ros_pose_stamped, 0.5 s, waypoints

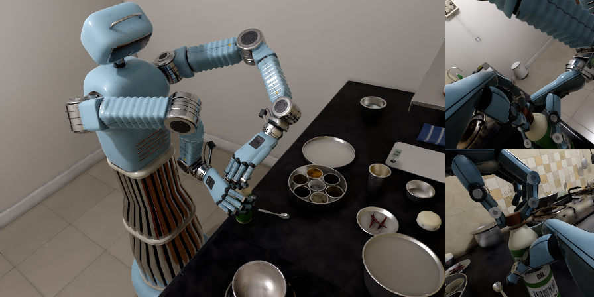R 487 34 940, 62 61 -49, 74 -66 11, 33, tips 17 60 128, 26 108 127, 7 112 128, -11 121 122, -27 120 106. L 480 16 1029, -2 0 -100, 31 95 -1, 20, tips 15 -72 128, 26 -108 127, 6 -109 127, -11 -104 122, -27 -107 106. Camera 935 -594 1730, -52 61 -60, 80 59 -10
right_pose: {position: {x: 0.4866, y: 0.0338, z: 0.9397}, orientation: {x: -0.778, y: -0.376, z: -0.476, w: 0.161}}
right_gripper: {position: 0.0334}
right_thumb: {thumb_x: 0.0171, thumb_y: 0.0602, thumb_z: 0.1283}
right_index: {index_x: 0.0255, index_y: 0.1081, index_z: 0.1273}
right_middle: {middle_x: 0.0069, middle_y: 0.1121, middle_z: 0.1281}
right_ring: {ring_x: -0.0105, ring_y: 0.1214, ring_z: 0.1223}
right_little: {little_x: -0.0271, little_y: 0.1203, little_z: 0.1063}
left_pose: {position: {x: 0.4799, y: 0.0160, z: 1.0286}, orientation: {x: -0.158, y: -0.987, z: 0.001, w: 0.008}}
left_gripper: {position: 0.0202}
left_thumb: {thumb_x: 0.0155, thumb_y: -0.0717, thumb_z: 0.1280}
left_index: {index_x: 0.0256, index_y: -0.1080, index_z: 0.1268}
left_middle: {middle_x: 0.0058, middle_y: -0.1088, middle_z: 0.1267}
left_ring: {ring_x: -0.0110, ring_y: -0.1044, ring_z: 0.1224}
left_little: {little_x: -0.0274, little_y: -0.1065, little_z: 0.1058}

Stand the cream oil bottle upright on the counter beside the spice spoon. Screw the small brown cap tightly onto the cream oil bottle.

right_pose: {position: {x: 0.4850, y: 0.0343, z: 0.9352}, orientation: {x: -0.779, y: -0.373, z: -0.475, w: 0.167}}
right_gripper: {position: 0.0173}
right_thumb: {thumb_x: 0.0175, thumb_y: 0.0866, thumb_z: 0.1225}
right_index: {index_x: 0.0229, index_y: 0.0927, index_z: 0.1259}
right_middle: {middle_x: 0.0059, middle_y: 0.0958, middle_z: 0.1203}
right_ring: {ring_x: -0.0112, ring_y: 0.1169, ring_z: 0.1216}
right_little: {little_x: -0.0267, little_y: 0.1163, little_z: 0.1071}
left_pose: {position: {x: 0.4812, y: 0.0150, z: 1.0286}, orientation: {x: -0.540, y: -0.841, z: 0.003, w: 0.004}}
left_gripper: {position: 0.0045}
left_thumb: {thumb_x: 0.0181, thumb_y: -0.0926, thumb_z: 0.1206}
left_index: {index_x: 0.0235, index_y: -0.0932, index_z: 0.1233}
left_middle: {middle_x: 0.0058, middle_y: -0.0998, middle_z: 0.1243}
left_ring: {ring_x: -0.0110, ring_y: -0.1042, ring_z: 0.1223}
left_little: {little_x: -0.0274, little_y: -0.1064, little_z: 0.1057}
